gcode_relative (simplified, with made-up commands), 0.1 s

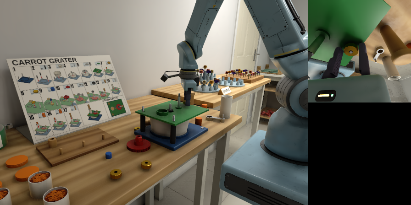R 437 0 108, 1 0 -100, 66 -75 1, 37. Camera -3 691 328, 64 -72 -28, -75 -67 2

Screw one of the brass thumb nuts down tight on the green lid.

G91 G1 X1.5 Y2.9 Z-0.2 A0.2 B-0.1 C12.3 S37.1
